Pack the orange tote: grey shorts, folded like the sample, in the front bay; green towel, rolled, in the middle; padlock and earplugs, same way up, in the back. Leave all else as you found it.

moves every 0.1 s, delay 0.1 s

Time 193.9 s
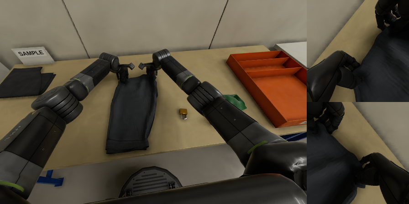C554 R498643400504599491458510590000t522558618i521572624m504543623r487559621l473561609e545586315 L456643396498600490485490402008t515467625i521440626m504448627r488453622l473451610e430578303 E492552

R501504498m501495497 Li499509499
Rt498518489i500488497 Li499509499
Rr500499500l500499500 Li500508499
R501504499 Lt500491498i500507498m500504498
Lt502477492i499513494m501508496
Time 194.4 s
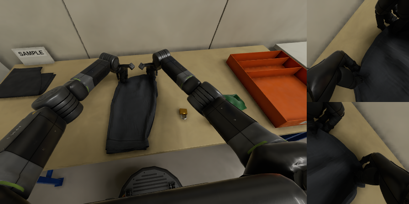C554 R498643400504600491458510590000t522559619i521573625m504542623r487557621l473559609e545587315 L456643396498599490485490402005t515467625i522447626m504449626r488453622l473451610e430578303 E492552

L499504498t503466485i497519491m501511494
Lt504464482i497521490m501513493
L500504498
Lt504466483
R501503499
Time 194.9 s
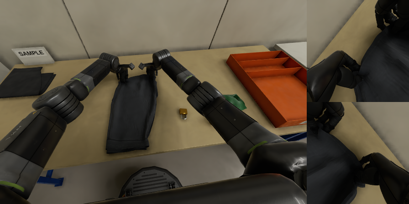C554 R498643400504600491458510590000t522559619i521573625m504542623r487557621l473558609e545586315 L456643396498599490485490402000t515463624i522447626m505449626r488453622l473451610e430578303 E492552

hold
L499505498
R501504499
L499504498
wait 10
R501499499 L499500498
R501494498 L499495497
R502487498 L499488497t504466483
R502480496 L500480496
